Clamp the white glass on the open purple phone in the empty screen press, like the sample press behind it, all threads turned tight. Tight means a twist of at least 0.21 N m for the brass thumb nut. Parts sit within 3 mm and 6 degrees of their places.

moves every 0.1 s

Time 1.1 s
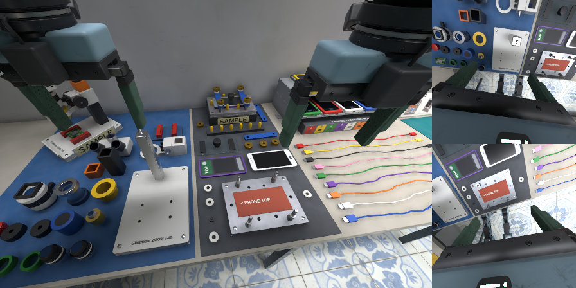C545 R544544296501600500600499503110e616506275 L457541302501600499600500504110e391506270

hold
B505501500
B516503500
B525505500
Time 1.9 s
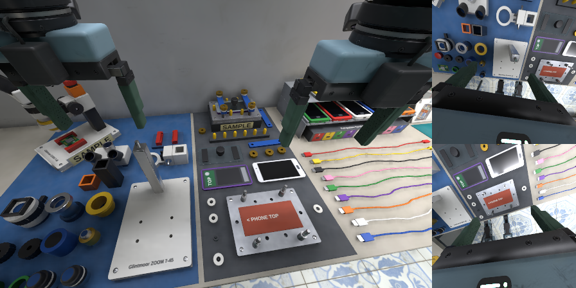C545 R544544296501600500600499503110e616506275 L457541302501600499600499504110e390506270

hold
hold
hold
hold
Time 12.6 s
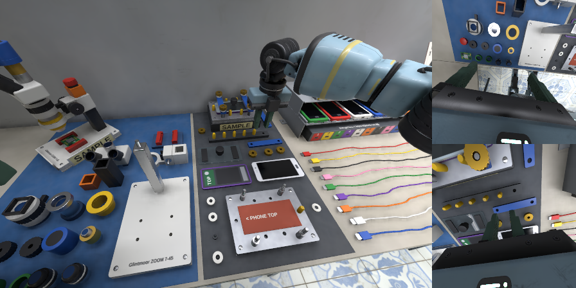C545 R540587360500600499599500515024e586532298 L426540276500600500600500504110e366518242

R496515522
R499513510
R500507503
hold
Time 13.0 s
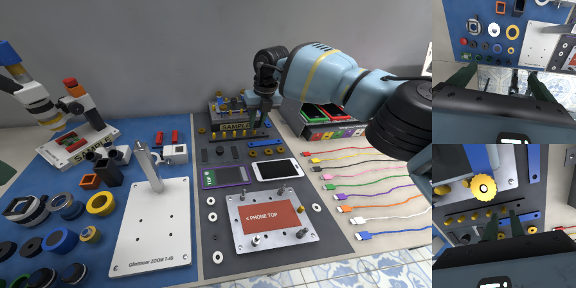C545 R539592366500600500599500515024e578536300 L426540276500600500600500504110e366518242

hold
hold
hold
R500504500
R500508500
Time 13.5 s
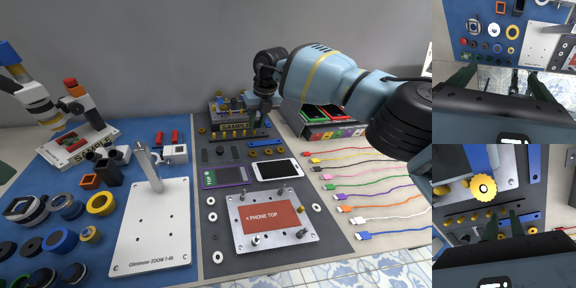C545 R539593366500600500599500515024e578536300 L426540276500600500600500504110e366518242

R500514500
R500517501
R500516500
R499511500
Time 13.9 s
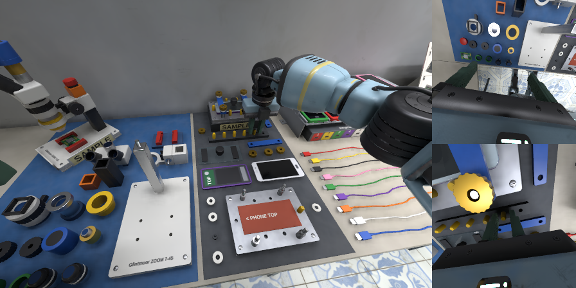C545 R539600366500600500599500515024e578539300 L426540276500600500600500504110e366518242

hold
R500501500
R500500500500500500476
hold
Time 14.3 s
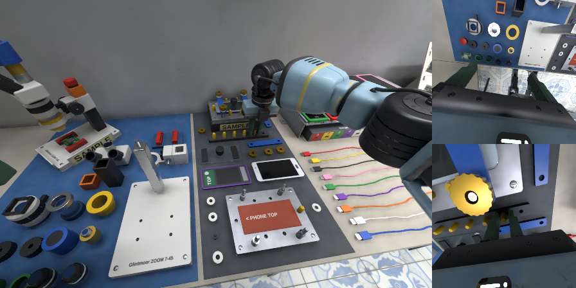C545 R539601366500600500599500515013e578540300 L426540276500600500600500504110e366518242

hold
hold
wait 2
R500493500
R500486499
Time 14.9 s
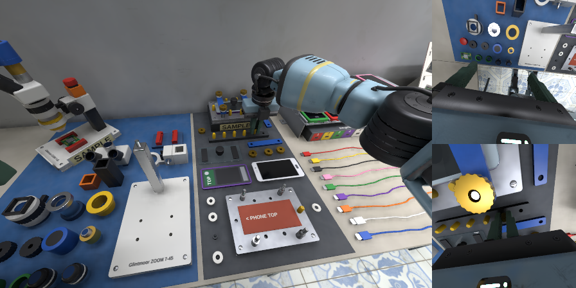C545 R539599366500600500599500515010e578539300 L426540276500600500600500504110e366518242

R500480494
R500478487
R500485475
R500494462e536489490
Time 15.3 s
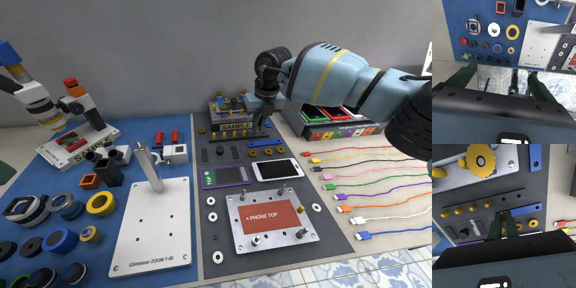C545 R538591358500600501599500515010e585534298 L426540276500600500600500504110e366518242

R501498452e541490486
R501499446e537492486
R500500444
R500501445
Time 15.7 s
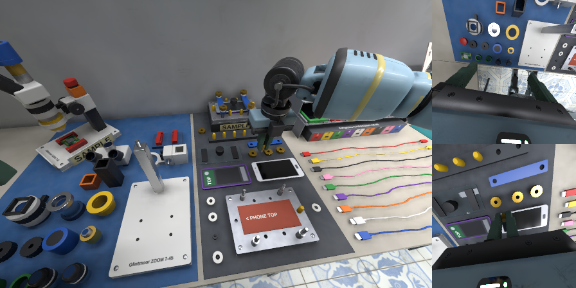C545 R539591334500600501599500515010e601531292 L426540276500600500600500504110e366518242

R500501444
R500500445
R500502447e516496489
R500505450e512496491
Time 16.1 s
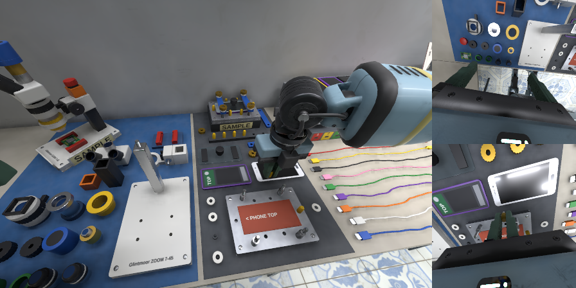C545 R539592311500600501599500515010e611530287 L426540276500600500600500504110e366518242

R500506462
R500505476
R499505488
R499507496
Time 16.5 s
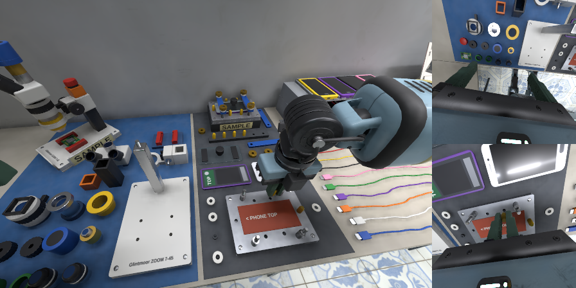C545 R539594301500600500599500515010e614530285 L426540276500600500600500504110e366518242

R500507500
R500505500
R500503500
R500501500
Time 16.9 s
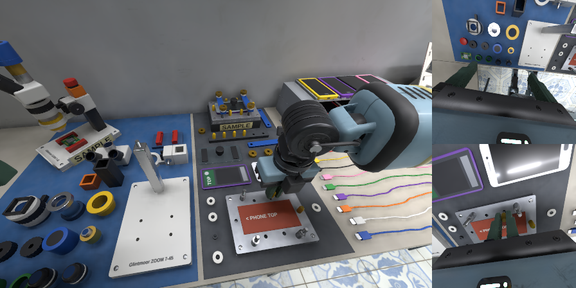C545 R539596301500600500599500515010e614532285 L426540276500600500600500504110e366518242

hold
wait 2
R500500501500499499500
R500502501
R500505500
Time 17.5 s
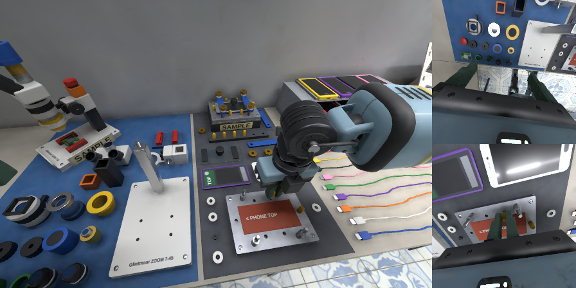C545 R539597301501600500599499516010e614532285 L426540276500600500600500504110e366518242

R500507500
R500507500
R500506500
R500505500
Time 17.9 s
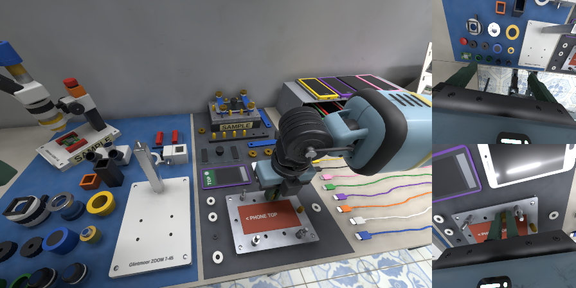C545 R539599301501600500599499516010e614533286 L426540276500600500600500504110e366518242

R500503500
R500502500
hold
hold
R500501500500500500510
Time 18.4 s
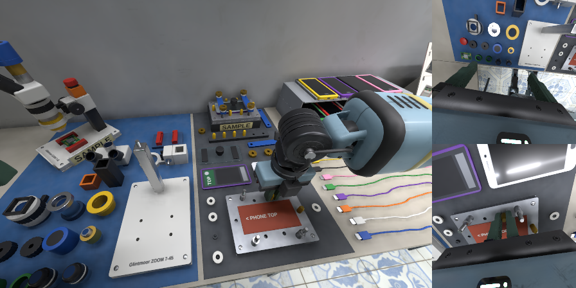C545 R539600301501600500599499516011e614534286 L426540276500600500600500504110e366518242

R500501500500500500508
hold
hold
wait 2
R500493500
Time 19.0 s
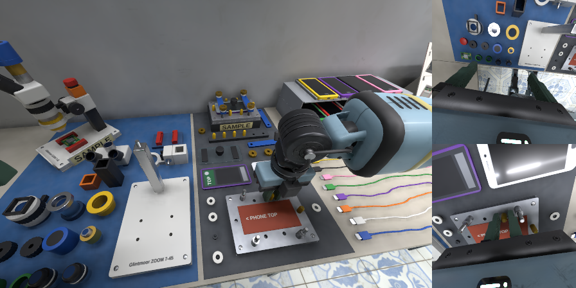C545 R539600301501600500599499516018e613534286 L426540276500600500600500504110e366518242

R500486501
R500477502
R499470505e499484498
R497474517e495485501
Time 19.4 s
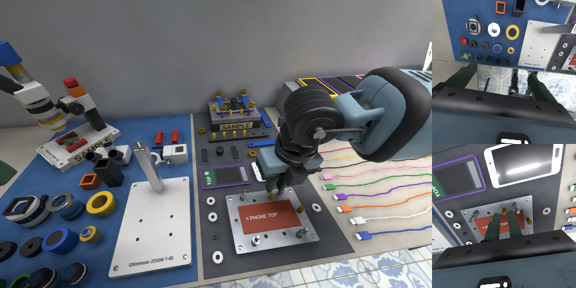C545 R539589303501600500599499516018e614529285 L426540276500600500600500504110e366518242

R495483530500500500503e490490505
R494492543
R492497550
R492500552
